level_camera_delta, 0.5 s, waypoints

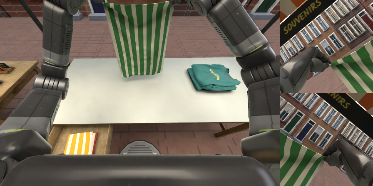R 154 100 596, -12 64 76, -10 -77 64, 0, tips 12 43 124, 22 48 125, 4 52 126, -12 47 122, -28 49 109. L -179 97 592, 10 64 76, -9 77 -64, 0, tips 14 -46 123, 23 -49 125, 4 -49 126, -13 -47 122, -27 -49 110. Base. Head 0 54. Camera 1446, 0 81 58, 100 0 0

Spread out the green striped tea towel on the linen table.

R501499500500500500500t506530485i496482492m501488494l500501500 L500500500500499500500t503488495i497510496m500506496r500500500l500500500 B500500500 E499500
